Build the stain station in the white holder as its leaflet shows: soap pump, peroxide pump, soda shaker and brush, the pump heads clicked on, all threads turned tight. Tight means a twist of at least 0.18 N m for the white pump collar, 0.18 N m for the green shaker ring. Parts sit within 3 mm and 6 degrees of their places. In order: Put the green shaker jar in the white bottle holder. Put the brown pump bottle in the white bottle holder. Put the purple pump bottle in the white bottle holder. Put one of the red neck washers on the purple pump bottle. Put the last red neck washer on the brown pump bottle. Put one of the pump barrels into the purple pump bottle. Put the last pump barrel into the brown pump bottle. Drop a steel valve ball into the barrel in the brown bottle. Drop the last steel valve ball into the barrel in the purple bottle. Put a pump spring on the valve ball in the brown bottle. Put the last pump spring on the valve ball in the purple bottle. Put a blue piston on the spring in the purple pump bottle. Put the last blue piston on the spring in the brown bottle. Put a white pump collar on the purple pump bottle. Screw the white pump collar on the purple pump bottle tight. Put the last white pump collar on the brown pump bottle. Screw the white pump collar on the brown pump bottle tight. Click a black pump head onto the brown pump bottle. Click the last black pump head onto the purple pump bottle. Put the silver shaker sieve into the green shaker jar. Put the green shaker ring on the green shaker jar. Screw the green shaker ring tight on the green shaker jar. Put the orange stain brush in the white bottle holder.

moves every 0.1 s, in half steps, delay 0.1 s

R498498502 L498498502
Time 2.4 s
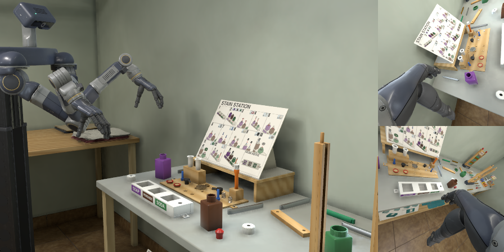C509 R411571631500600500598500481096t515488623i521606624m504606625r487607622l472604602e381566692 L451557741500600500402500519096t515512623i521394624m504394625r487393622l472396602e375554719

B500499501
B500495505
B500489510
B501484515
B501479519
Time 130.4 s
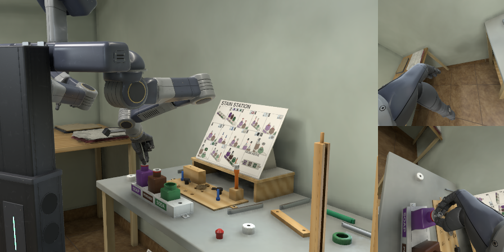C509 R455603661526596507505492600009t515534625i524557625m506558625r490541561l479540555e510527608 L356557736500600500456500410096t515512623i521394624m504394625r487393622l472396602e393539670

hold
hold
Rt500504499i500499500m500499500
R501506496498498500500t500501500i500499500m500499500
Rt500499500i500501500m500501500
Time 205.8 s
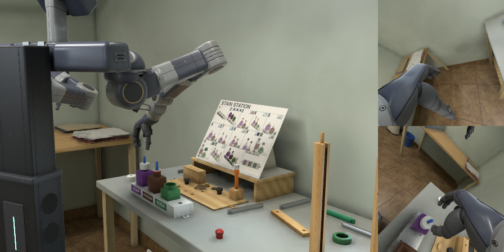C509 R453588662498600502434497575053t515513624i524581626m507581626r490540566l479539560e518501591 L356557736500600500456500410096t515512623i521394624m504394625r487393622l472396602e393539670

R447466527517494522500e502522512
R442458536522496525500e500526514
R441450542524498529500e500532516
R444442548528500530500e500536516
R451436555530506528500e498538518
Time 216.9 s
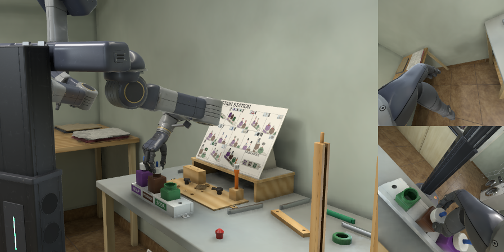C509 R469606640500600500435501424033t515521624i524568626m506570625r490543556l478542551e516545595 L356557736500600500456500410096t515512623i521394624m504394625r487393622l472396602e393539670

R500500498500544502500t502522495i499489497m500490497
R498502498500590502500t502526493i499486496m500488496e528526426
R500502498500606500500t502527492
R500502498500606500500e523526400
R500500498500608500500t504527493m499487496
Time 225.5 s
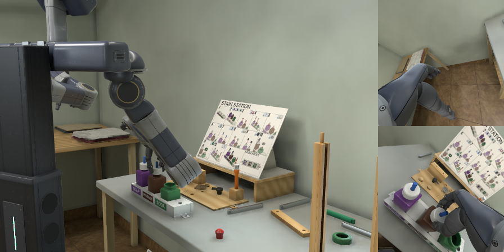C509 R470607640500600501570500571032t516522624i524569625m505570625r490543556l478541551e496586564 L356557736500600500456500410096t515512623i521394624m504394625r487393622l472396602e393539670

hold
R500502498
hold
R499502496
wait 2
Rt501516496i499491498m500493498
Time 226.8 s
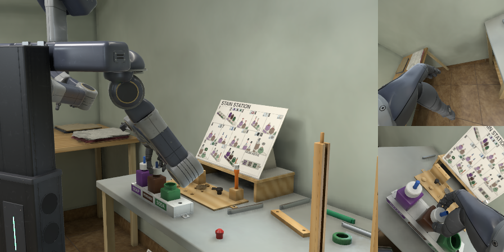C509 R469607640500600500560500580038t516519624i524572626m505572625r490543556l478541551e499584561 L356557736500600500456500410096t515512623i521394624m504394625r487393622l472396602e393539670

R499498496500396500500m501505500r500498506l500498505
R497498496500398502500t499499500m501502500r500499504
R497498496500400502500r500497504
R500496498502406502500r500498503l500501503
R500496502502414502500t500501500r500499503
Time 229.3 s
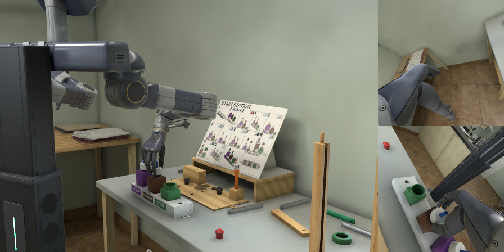C509 R469607640500600500459500409042t515518625i524574626m506575625r490540566l479539560e513541602 L356557736500600500456500410096t515512623i521394624m504394625r487393622l472396602e393539670

Rt500504500i500494500m500495500
Rt500499500i500496500m500495500
Rt500501500m500499500
Rt501512497i499493498m500496498r500500499l500500499
Rt502523495i498490497m500493497r500500497l501500497
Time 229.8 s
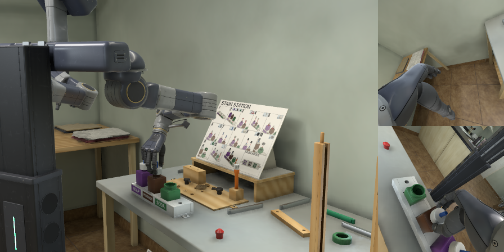C509 R469607640500600500458500409037t515518625i524569626m506570626r490540566l479539560e513541602 L356557736500600500456500410096t515512623i521394624m504394625r487393622l472396602e393539670

Rt502529492i498486496m499489496
R500498498500508500500r500500497l501501497
R500500498500546500500i498485496m500488496r500500497l501501497
R502500498502584500500t502519496i498489497m500492498r500500497e532522439
R501500496502600500500r500500497l500500498
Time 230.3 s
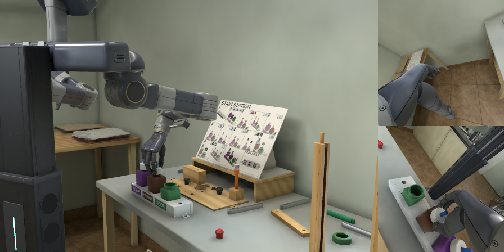C509 R469607640500600500439500421033t514521624i524569626m506570625r490540561l479540555e517544595 L356557736500600500456500410096t515512623i521394624m504394625r487393622l472396602e393539670

R499500496500604500500t503519496r500500497l500500498e534524411
R500500498500604500500t503521495i499488497m500491497l500500498
R500500498500602500500t504524494i499487497m500490497r500501498l500501498e523520400
R500500498500602500500t504526493i498486496m500489496
R500500498500602500500t504527492i498485496e510506410
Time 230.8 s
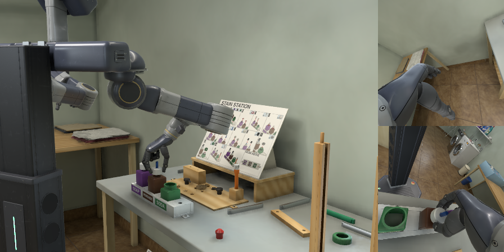C509 R469607640500600500400500506033t514521624i524569626m506569625r491540558l479540552e524549569 L356557736500600500456500410096t515512623i521394624m504394625r487393622l472396602e393539670

R500500498502598500500r499501499l500501499
R499502496500592500500
R499502496500588500500e487528445
R500502498500584498500r500502499
R500502498500584498500e470560472
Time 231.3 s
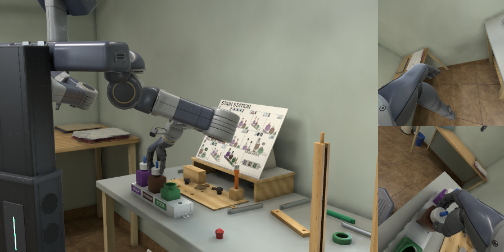C509 R469607640500600500435500576033t514522624i525569626m506570625r490541557l478542551e524551553 L356557736500600500456500410096t515512623i521394624m504394625r487393622l472396602e393539670

R499502496500588498500
R500500498500594500500
R500500498498600500500
R500500498498602498500
R500500498498604498500t505526493m499488496
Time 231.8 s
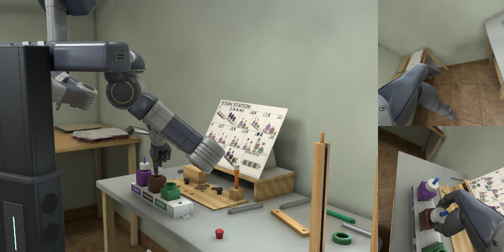C509 R469607640499600501523500597033t514522624i525569626m506570625r490543556l478542551e506578554 L356557736500600500456500410096t515512623i521394624m504394625r487393622l472396602e393539670

R499502496498596498500
R499502494498558498500
hold
Rt503523494i498486496m500491497
R501502496498500498500t503519496i498488497m500493498
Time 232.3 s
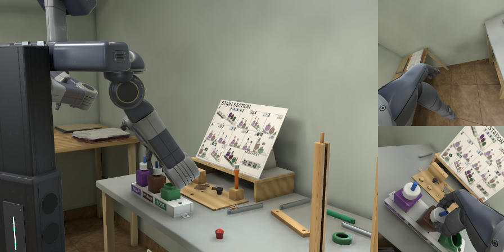C509 R469607640499600501570500571033t515521624i524569626m506569625r490543556l478542551e495587563 L356557736500600500456500410096t515512623i521394624m504394625r487393622l472396602e393539670

hold
hold
R498500498500500500500
hold
hold
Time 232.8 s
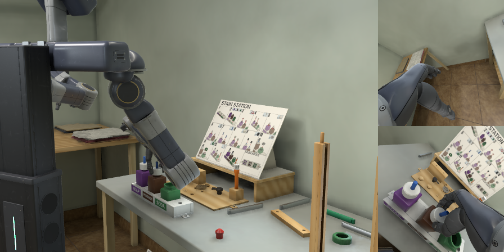C509 R470608640500600500570500571033t516521625i524569626m506569625r490543556l478542551e495587563 L356557736500600500456500410096t515512623i521394624m504394625r487393622l472396602e393539670

Rt501514497i499492498m500495498
R499500496500498500500t500504500i500498500m500498500
Rt500499500i500501500m500501500
R500500498500494500500t500498500i500502500m500502500e510494499
R500498498500460500500t500497500i500503500m500503500e539474473
R500498498500422500500t500496500i500505500m500504500
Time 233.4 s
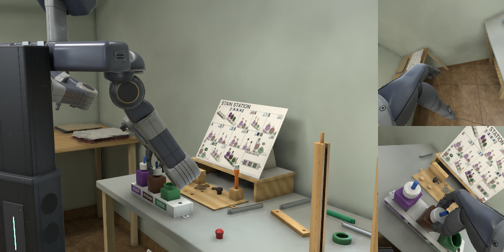C509 R469608640500600500565500576038t515519625i524572626m506571625r490543556l478542551e499585561 L356557736500600500456500410096t515512623i521394624m504394625r487393622l472396602e393539670

R499498496500404500500t500495500i500507500m500507500r500499502l500499501e580428433
R499498496500400500500t500497500r500498506l500498505
R499498496500400502500t500499500r500499505l500498504
R500498498500402502500r500499503
R500498500502408502500i499500500r500498503l501499503
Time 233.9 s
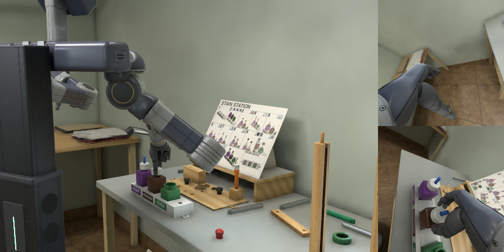C509 R469608640501600499491501600049t515514625i524579626m506578625r490541561l478540555e515567550 L356557735500600500456500410096t515512623i521394624m504394625r487393622l472396602e393539670

R500496500502414502500r500498504l501499503
R500496500502416502500r500499503
R500496500502414502500r500500502l500500502
R498498500500412502500r500501501
R498498498500406502500r500501501
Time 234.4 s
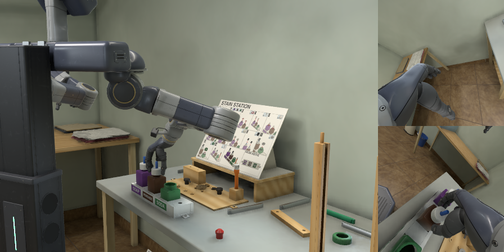C509 R470608640501600500416501555049t515515625i523579626m506579625r490539565l479539559e525549560 L356557736500600500456500410096t515512623i521394624m504394625r487393622l472396602e393539670

R498498498500402502500
R498498498500400500500e487490597
R498498498502400500500
R498500498502400500500e475478600
R500500498500402498500
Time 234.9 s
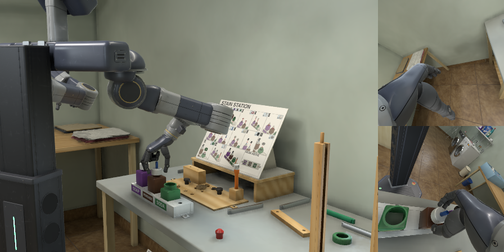C509 R469607640500600501406500466049t515515625i523579626m506579625r490540566l479539559e521547585 L356557736500600500456500410096t515512623i521394624m504394625r487393622l472396602e393539670

R500498498500402498500e464474590
R500498498500416500500
R499500496500454500500
hold
hold
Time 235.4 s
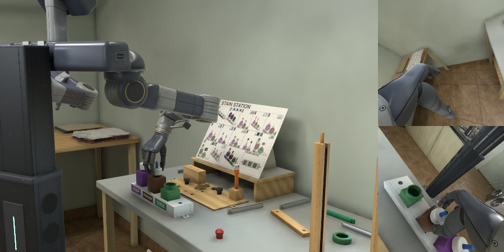C509 R469607640500600500447500415049t515515625i523579626m506579625r490540566l479539559e515543599 L356557736500600500456500410096t515512623i521394624m504394625r487393622l472396602e393539670

hold
hold
Rt500503500i500496500m501498500
Rt500505500i500494500m501495500
R500498498t500506499i500494499m500495500
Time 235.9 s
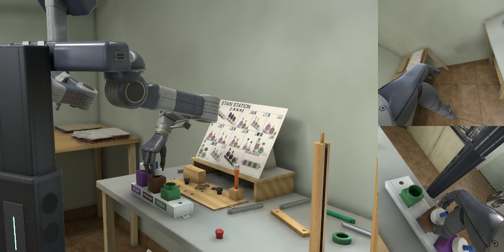C509 R469607640500600500447500415044t515517625i523576626m507577625r490540566l479539559e515543599 L356557736500600500456500410096t515512623i521394624m504394625r487393622l472396602e393539670

Rt500505499i500493499m500495500
Rt500505500i500494500m500495500
Rt500499500m500495500
Rt500501500i500499500m500499500
Rt501512497i499496498m500496498r500500499l500501499
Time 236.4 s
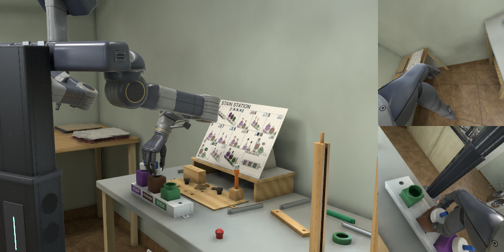C509 R469607640500600500447500415036t515519625i524569626m506571626r490540566l479539559e515543599 L356557736500600500456500410096t515512623i521394624m504394625r487393622l472396602e393539670

Rt502523495i499492498m499492497r500500497l501500497
Rt502527493i499489497m499489496l501501497
R500500498500502500500t501524493r500500497
R500500498500534500500t501525493i499487497m500487496r500500497l501501498e511504480
R498500498500574500500l500500498
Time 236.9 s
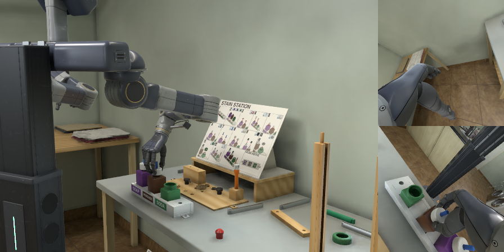C509 R469607640500600500438500421032t515523624i524569625m506571625r490540562l479540556e516543597 L356557736500600500456500410096t515512623i521394624m504394625r487393622l472396602e393539670

R500502498500596500500r500500497l500500498e534524421
R500502498500602500500t502519495i498490497m500490497r500500497l500500498
R500502498500602500500t502520495l500501498e527522403
R498502498502602500500t502522494i498489497m500488496r499501498l500501498
R500500500502602500500t503525493i498487497m500487496e513512403
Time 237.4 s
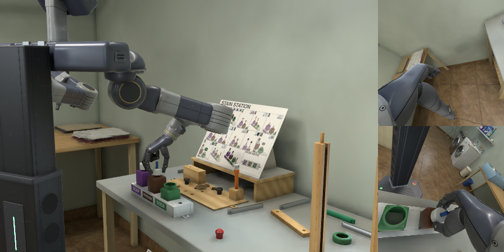C509 R469608640501600500400501503033t515522624i524569625m506571625r490540558l479541552e524549572 L356557736500600500456500410096t515512623i521394624m504394625r487393622l472396602e393539670

R500500500500600500500r500501499l500501499
R500502498500596500500t502520495i498490498m500490497r500501499l500501499
R500502498500592500500t502518496i498491498m500491498e493520434
R500502498500588500500t502519495r500501499e485534448
R500502498500586500500t502521494i498489497m499489496r500501499
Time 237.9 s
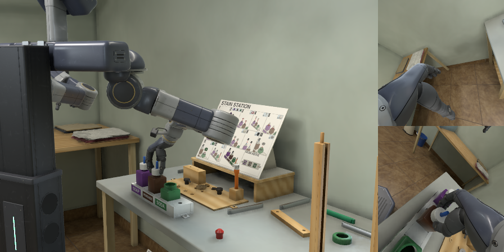C509 R469608640500600500439500579033t515522624i524569625m507571625r490542557l478542551e523553553 L356557736500600500456500410096t515512623i521394624m504394625r487393622l472396602e393539670

R500502500500584500500t502524494i498488497m499488496
R500500500500576500500t503525493i498487497m499487496r499501499
R502500500500568498500
R502500500500562498500
R502500498500562498500
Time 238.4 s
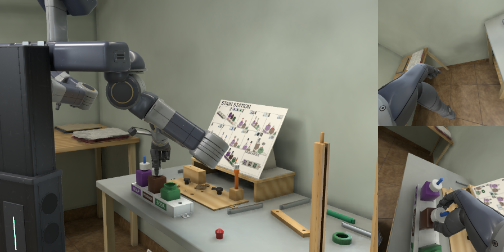C509 R469608640500600500497500600032t515522624i524569625m506571625r490543556l478542551e516567549 L356557736500600500456500410096t515512623i521394624m504394625r487393622l472396602e393539670

R502500498500562500500
R502500498500562500500
R504500497500562498500
R504500497498558498500t510525493i498488496m500486495
R503500496498536498500
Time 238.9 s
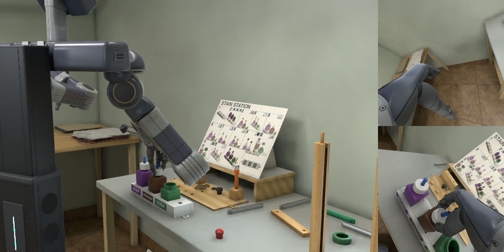C509 R469608641500600501555500584031t507523623i525567625m507572626r489543556l478542551e499584559 L356557736500600500456500410096t515512623i521394624m504394625r487393622l472396602e393539670

Rt516525493
Rt518525493
Rt519525493m498485495
hold
Rt514518496i497492498m499489497
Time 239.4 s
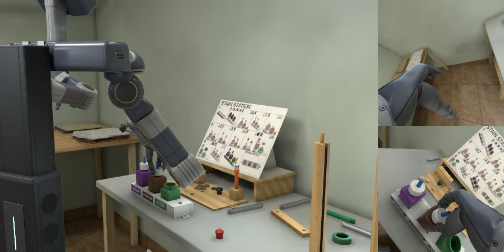C509 R469608641500600501558499581031t507523623i525567625m507572626r489543556l478542551e498585560 L356557736500600500456500410096t515512623i521394624m504394625r487393622l472396602e393539670

Rt504505499i499497499m500497499
R506500497500502500500t499499500i500501500m501501500
Rt500498500i500502500m500502500
R503500496t501497500i500504500m500503500
Rt501496500i500505500m500504500r500500501
R500496498t505491500i499511500m500507499r500499502l500500503
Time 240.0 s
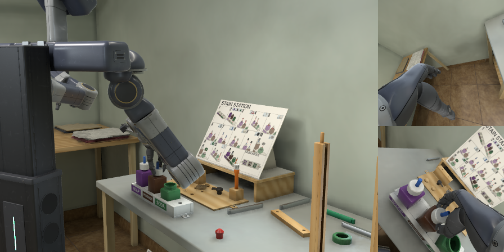C509 R470608640500600500559500581039t507519623i526572625m508576626r489543556l478542551e498585560 L356557736500600500456500410096t515512623i521394624m504394625r487393622l472396602e393539670

R500476498t506493501m499505500r500498506l501498505
R504452499500498500500t506496501i498506500m499503500r500499504l500499503e512490529
R525434505t504499501r501497504l501498505e525480533
R550434509500496500500r501498503
R579464514500494500500r500499503
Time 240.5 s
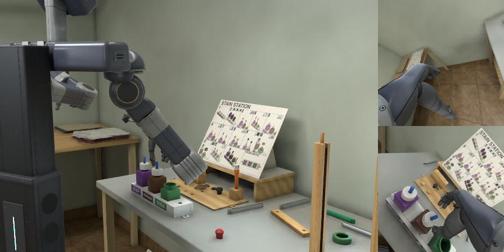C509 R475595642500600500558500582053t514512624i524581625m507581626r490539562l479539557e502582565 L356557736500600500456500410096t515512623i521394624m504394625r487393622l472396602e393539670

R597500519500492500500t501501500r500500502l500500502
R604528520500494500500r500500502
R599540519500494500500r500500502
R597548519502494500500r500501501e507492461
R595550519502494500500r500501501
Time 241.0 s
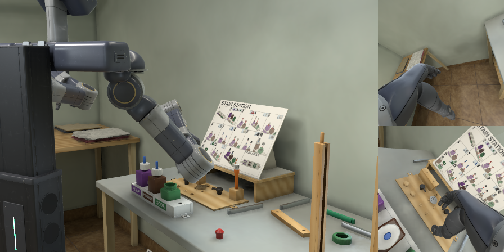C509 R499601647500600499553501585052t515513624i524581625m507581626r490539565l478539559e505579556 L356557736500600500456500410096t515512623i521394624m504394625r487393622l472396602e393539670

R595552517502494500500
R593554518502494500500
R589558518502494498500
R581558517500494498500e515486510
R558552512e512490511
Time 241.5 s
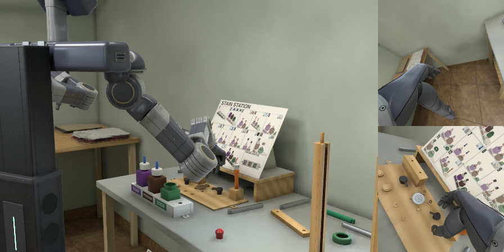C509 R527617653500600500547500588052t515513624i524581625m507581626r490540566l478539559e508576552 L356557736500600500456500410096t515512623i521394624m504394625r487393622l472396602e393539670

R533542506502498500500e501498508
R510524501
hold
R498500498
hold
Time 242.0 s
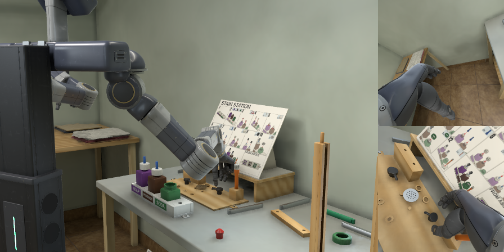C509 R531623654500600501547500588052t515513624i524581625m507581626r490540566l478539559e508576553 L356557736500600500456500410096t515512623i521394624m504394625r487393622l472396602e393539670

R498504498t500505500i500495501m500495500
R498518498
R498530498t500505500i500495500m500495500
R498532500500500498500
R498526498t501511499i499494499m500494499r500500498l501500499
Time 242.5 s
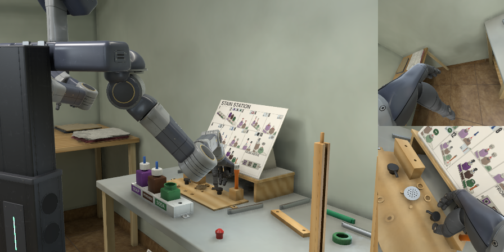C509 R531628654500600500547500588042t515518625i524575625m507575625r490540566l478539559e507578553 L356557736500600500456500410096t515512623i521394624m504394625r487393622l472396602e393539670

R498514498t501503499i500497499m500497499r499500500l501500500
R500504498t501511498i499494499m500494498r500500498l500500498
Rt500496500i500502500m500502500r500500501l500500501
Rm500503501
Rt499493501i501504501
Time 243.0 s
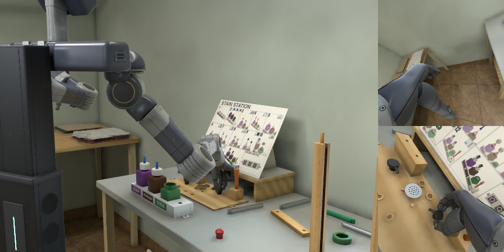C509 R531630654500600500547500588034t515523624i523572625m507573625r490540565l479539559e506579553 L356557736500600500456500410096t515512623i521394624m504394625r487393622l472396602e393539670

hold
R498496500
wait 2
R500498498t500501500i500499500m500499500
R500500498t500505500i500495500m500495500
R500502500
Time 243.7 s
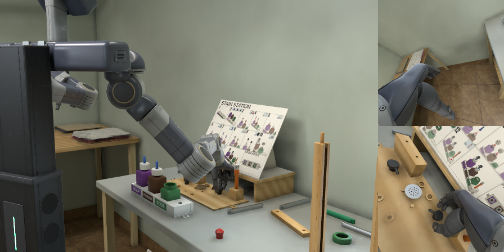C509 R531630655500600500547500588036t515521624i524573625m507573625r490540566l479539560e506578553 L356557736500600500456500410096t515512623i521394624m504394625r487393622l472396602e393539670

R500502500t500505500i500495500m500495500
Rt500504500i500495500m500495500
Rt500503500i500495500m500495500
Rt500504500i500495500m500495500
Rt500504500i500495500m500495500
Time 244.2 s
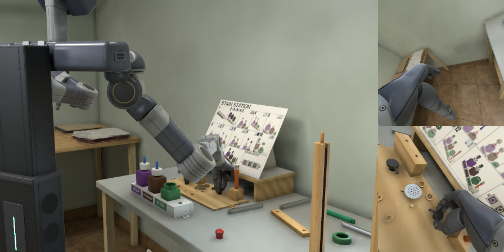C509 R532631655500600500547500588024t515527624i524565626m507565625r490540566l479539560e506578554 L356557736500600500456500410096t515512623i521394624m504394625r487393622l472396602e393539670

R498494498t500499500i500494500m500499500
R496476497500498500500t500504499i499498499m500498499l500500499
R487452496500494500500t501510497i499497498m499496498r500500498l500500498
R464434491500484500500t501514497m499495498r500500497l501500497e520480487
R441428484500472502500t501510498m500496499
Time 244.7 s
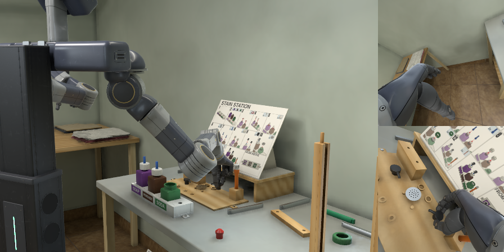C509 R529624654500600500544500590021t515527624i524563625m506563625r490540565l479539558e507577553 L356557736500600500456500410096t515512623i521394624m504394625r487393622l472396602e393539670

R429434481498464500500t501510498i499495499m500495498r500500497l501500497
R425444482498462500500t501510498i499494499m500494498r500500497
R423454482500462502500t501512497l500500498
R425456482500462502500i499494498r500500497l500500498
R425458482500462500500t501513496m500494497l500500498e516478496
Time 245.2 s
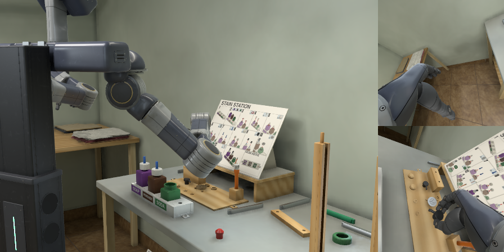C509 R508607649500600500508500600020t515528624i524563625m506563625r490540560l479540554e511572547 L356557736500600500456500410096t515512623i521394624m504394625r487393622l472396602e393539670

R423458482500462500500i499494498r500501497l500501498
R425458480500462500500l500501498
R423458482500462502500
R425458482498462502500r499501499l500501499
R425460482498462500500
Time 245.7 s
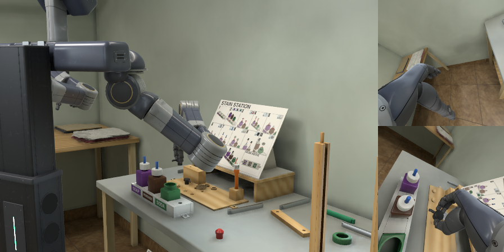C509 R488596644500600500472500596020t515528624i524563625m506563625r490541557l479541552e515567548 L356557736500600500456500410096t515512623i521394624m504394625r487393622l472396602e393539670

R425462482500462500500
R427468482500464502500t500512497r500501499l500501499e516480528
R439484484500470502500
R456500488500478500500
R475504493
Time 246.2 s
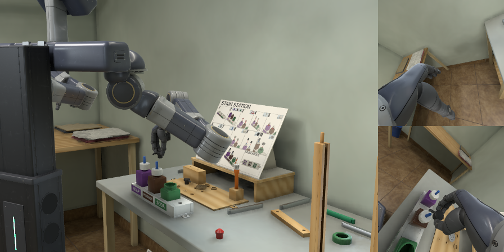C509 R471590640500600500445500584020t515528624i524563625m506563625r490542556l478542551e518564554 L356557736500600500456500410096t515512623i521394624m504394625r487393622l472396602e393539670

R492502497
R500500498500500502500
hold
hold
R498504500500502500500
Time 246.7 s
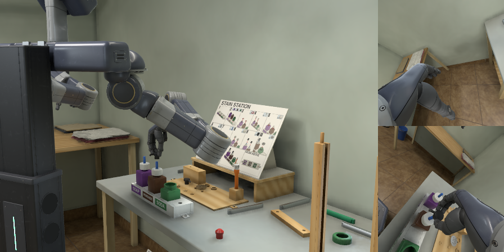C509 R470590640500600500444500583020t515528624i524563625m506563625r490542556l478542551e518564554 L356557736500600500456500410096t515512623i521394624m504394625r487393622l472396602e393539670

R498510500500504500500
R498512498
R498512498
R500512498
R500510498
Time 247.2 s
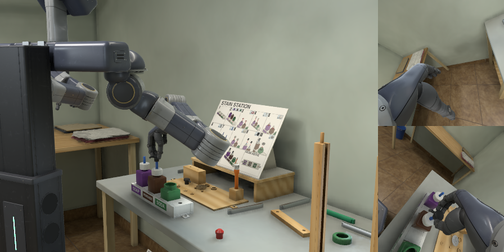C509 R469593640500600500446500584020t515528624i524563625m506563625r490542556l478542551e517566553 L356557736500600500456500410096t515512623i521394624m504394625r487393622l472396602e393539670

R500506498
hold
hold
R500512498t502522493i498489497m499490496r500501501l501499501
R500522498500502500500t504534486i497483494m499484493
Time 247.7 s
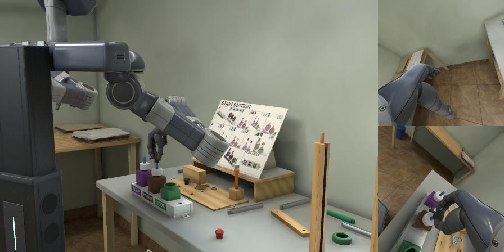C509 R470594640500600500446500584020t515528624i524563625m506563625r490542556l478542551e516566553 L356557736500600500456500410096t515512623i521394624m504394625r487393622l472396602e393539670

R500524498t505537483i497482493m499482492r500501500
R500526498t505537483
R500528498i498481493l500501499
R502528498
R502524498
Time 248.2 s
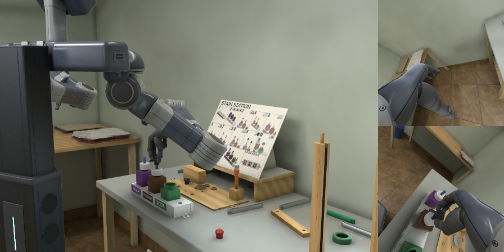C509 R469597640500600501447499584018t515529623i524562625m505563624r490543556l478542551e515568551 L356557735500600500456500410096t515512623i521394624m504394625r487393622l472396602e393539670

R500522498
R500510500
R500500500
R500500498
hold
